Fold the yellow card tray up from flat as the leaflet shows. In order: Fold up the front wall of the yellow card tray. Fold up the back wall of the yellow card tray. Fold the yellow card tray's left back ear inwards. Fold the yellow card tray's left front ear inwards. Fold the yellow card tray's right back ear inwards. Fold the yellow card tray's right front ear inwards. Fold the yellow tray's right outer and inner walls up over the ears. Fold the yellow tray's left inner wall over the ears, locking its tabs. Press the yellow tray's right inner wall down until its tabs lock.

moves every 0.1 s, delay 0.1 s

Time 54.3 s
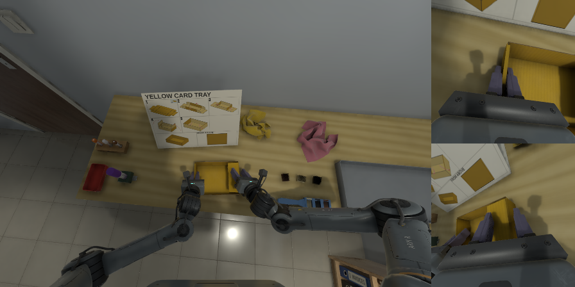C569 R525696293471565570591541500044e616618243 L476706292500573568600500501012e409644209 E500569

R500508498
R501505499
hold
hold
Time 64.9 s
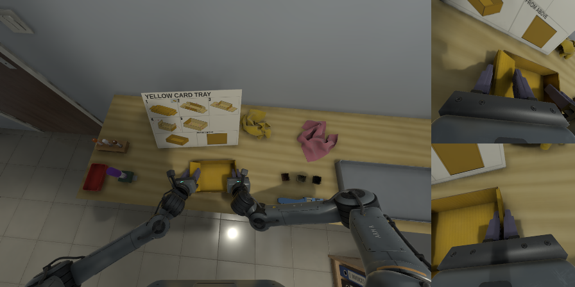C569 R524706294499572570600500502011e599627250 L475700294519567571596471501044e396638204 E500569

L496508499499500521480
L493510499499500519500
L494509500499500514500
L495507500500500508500
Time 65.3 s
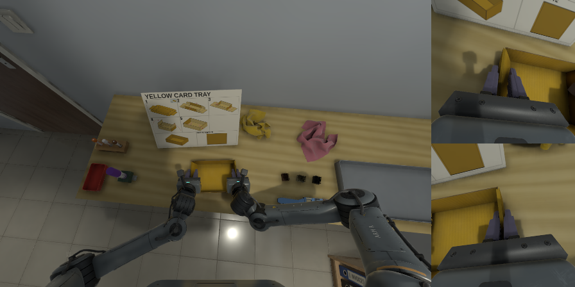C569 R524706294499572570600500502011e599627250 L473703294501571571600498501024e405643208 E500569

L497505500500500503476
hold
hold
hold
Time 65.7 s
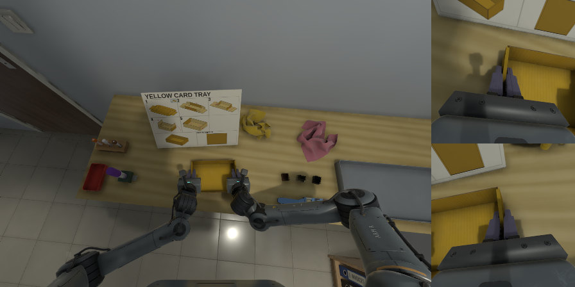C569 R524706294499572570600500502011e599627250 L472704294499571571600500502010e406643208 E500569

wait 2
L500505500500500500505
L500509500
L500513499
L499518499
L499522499
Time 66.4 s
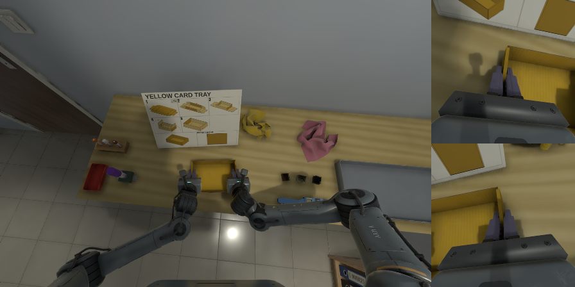C569 R524706294499572570600500502011e600627250 L472705294499571571600500502010e407643208 E500569

L499523499500500501505
L499522500
L499521500
hold
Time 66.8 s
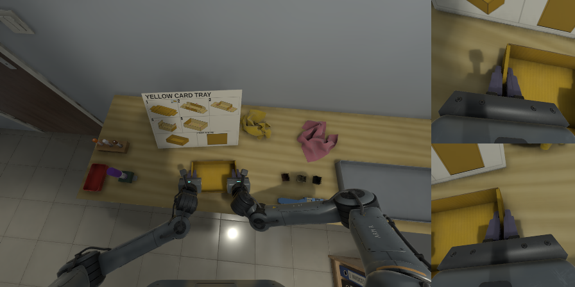C569 R524706294499572570600500502011e600627250 L473707294499573568600500502011e407644208 E500569

L499518501
R501500499500500500500 L501500499500500500500
hold
hold
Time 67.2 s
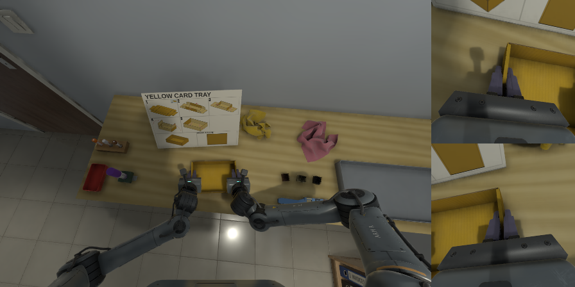C569 R524705294499572570600500502011e600626250 L472706293499575566600500502011e406643208 E500569

L501500500
L501500500502500500505
R500501501 L501501501503500500500
R499501502501500500500 L500502502507500500500
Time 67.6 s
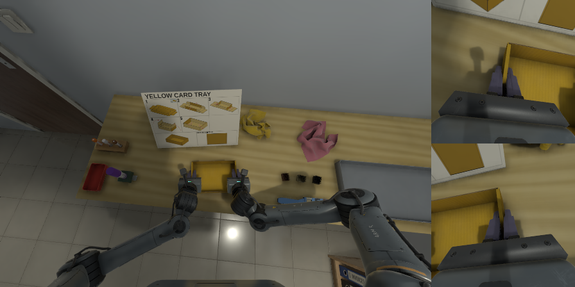C569 R524705294499571570600500502011e599626250 L473707293499575566600500502010e407643209 E500569

R499501502 L500502503508501500500
L500503502507501500500
R499502502
hold
hold
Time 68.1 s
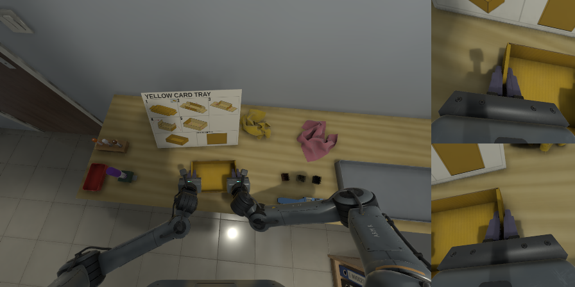C569 R524705294499571570600499502011e599627251 L472706293498574567600500502010e407643209 E500569

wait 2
R499503502500501501534 L500501502507501500534
L500499502
L501498502
R500501502 L501497502
R500498501 L500496501
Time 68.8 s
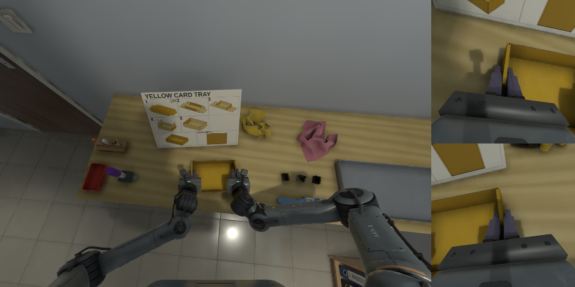C569 R524705294499571570600500502011e599627250 L473706294499572569600500502027e407643208 E500569

R500496501501501500500 L500496501
R500497501 L500497501
hold
L500499500
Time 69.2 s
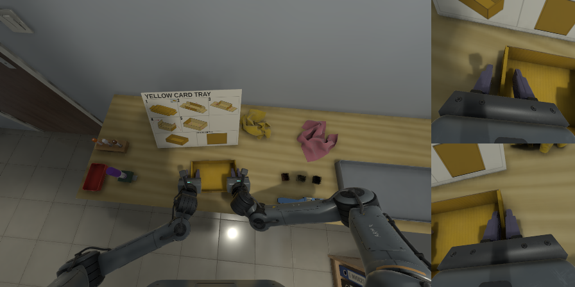C569 R524704295499571571600500502023e599626251 L472704294499570571600500502044e406643208 E500569

hold
hold
hold
R500500500500500500495 L500477494502509500512
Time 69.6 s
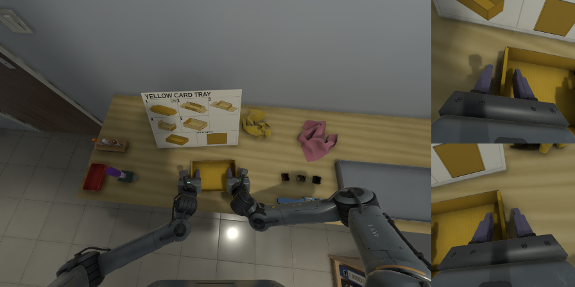C569 R524704295499571571600500501045e599626251 L472704294499570572600500502044e406643208 E500569

L499455486504518499500
R497501500 L489453478505521499500
R498502500 L482459471506521499500
R500502500500500500495 L480462466506521499500
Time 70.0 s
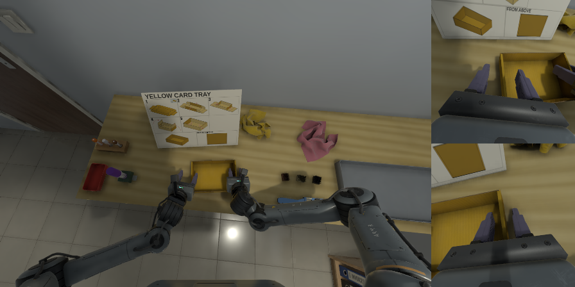C569 R524704295499571571600500501040e599626251 L469685285521564574596500472056e383629206 E500569

L480467466505520499500
R500501500500500500495 L487480479503513499500
R501502500
R503504500500500500495 L502500500
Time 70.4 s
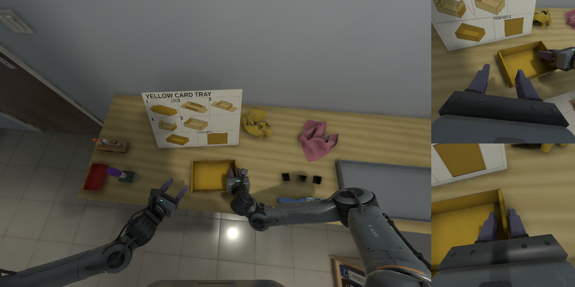C569 R523705295499571571600500501030e599626251 L463675275536561571589501455056e368612205 E500569

R502506500
R500509500500500499495
R500513500
R502516500502500500495
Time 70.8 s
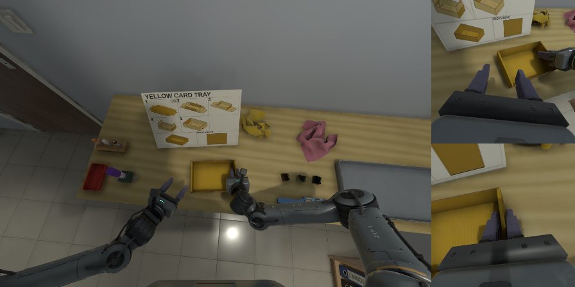C569 R523706294499572569600500501020e599627250 L463676275536560571589500455056e368612205 E500569

R502518501
R502517501504500499495
R502515501
R502509501506500500497
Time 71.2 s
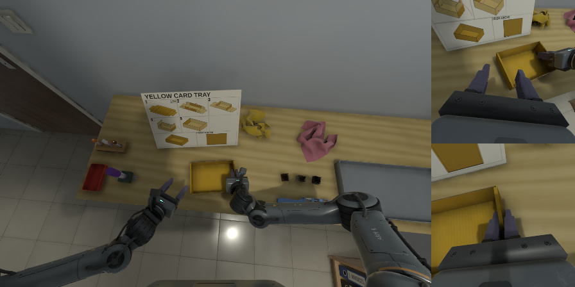C569 R523707294499574567600500502012e600627248 L463676275536560571589500455056e368612205 E500569

R502503502
R502502502506500499497
R502503502505500499497
R502504502504500500497
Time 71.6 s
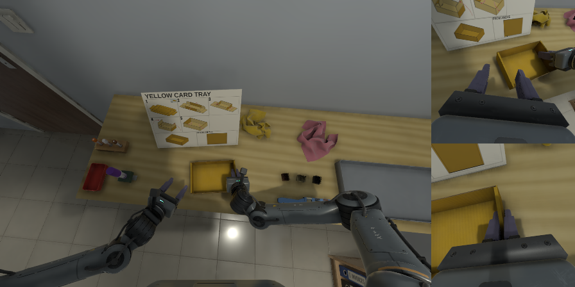C569 R524706294499573568600500501011e600627249 L463676275536560571589500455056e368612205 E500569

R502504502504500500500
hold
hold
R501503502503500499540
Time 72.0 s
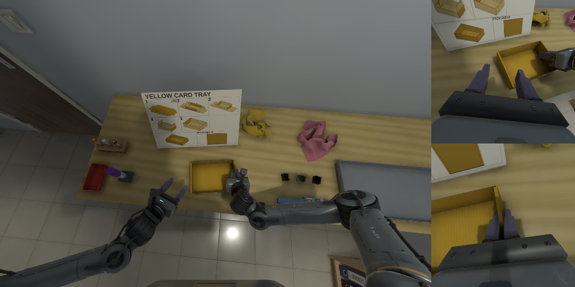C569 R524706294499573569600500501011e600627249 L463676275536560571589500455056e368612205 E500569

R501501502503500499540
R501500502503500500540
R501499502503500500540
R501499501502500500528
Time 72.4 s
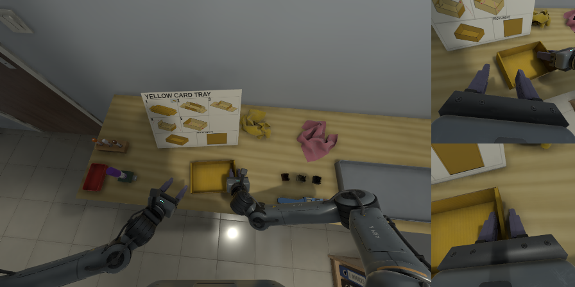C569 R524706294499572569600500501036e599627250 L463676275536560571589500455056e368612205 E500569

R500499501
R500498501
R500493500501499500500
R500474494503491501500
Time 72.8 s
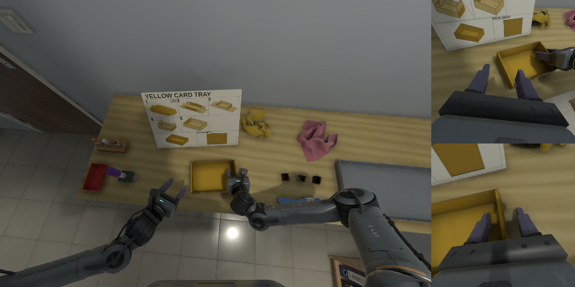C569 R524705294499571570600500502056e599627250 L463676275536560571589500455056e368612205 E500569

R503456488505483501500
R511453479505480501500e538471497
R517458472505479501500e549473478
R521463467506478501500e556469464
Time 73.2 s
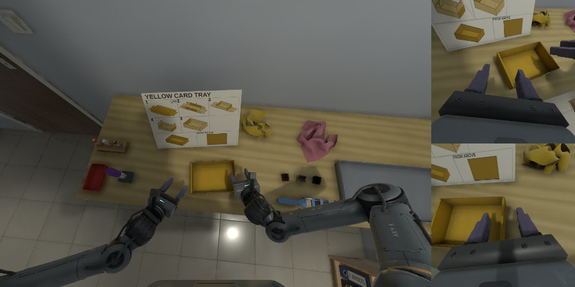C569 R528685286477566572595501530056e615614249 L463676275536560571589500454056e368612205 E500569

R522467467505480502500e553464459
R514479479503488501500e533475472
hold
R497499500501499501500
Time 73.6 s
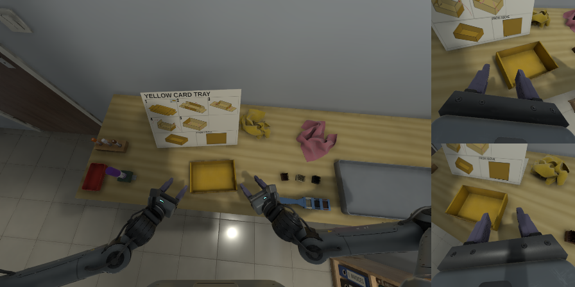C569 R534676276463562569588499548056e630604238 L463676275536560571589500455056e368612205 E500569

hold
hold
hold
hold
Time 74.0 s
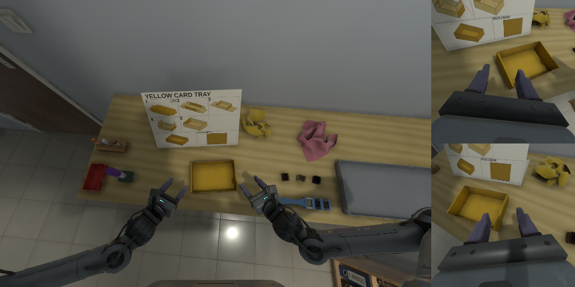C569 R534675276462561569588500548056e630604238 L463676275536560571589500455056e368612205 E500569

hold
hold
hold
hold
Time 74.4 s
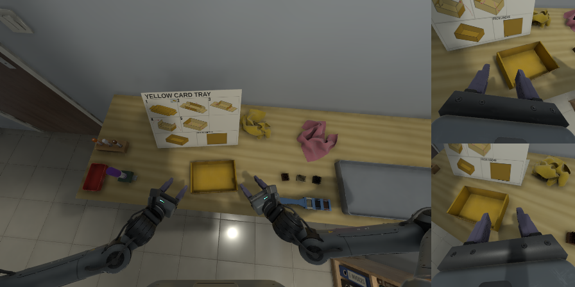C569 R534675277462561569588500548056e630604238 L463676275536560571589500455056e368612205 E500569

hold
hold
hold
hold
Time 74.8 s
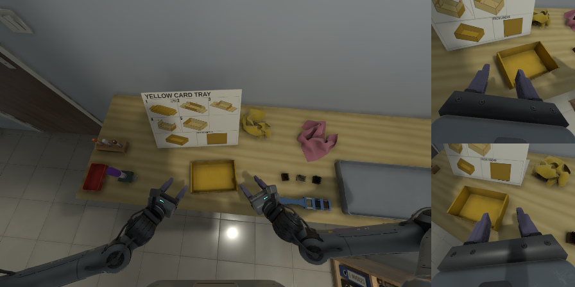C569 R534675277462561569588500548056e630604238 L463676275536560571589500455056e368612205 E500569

done
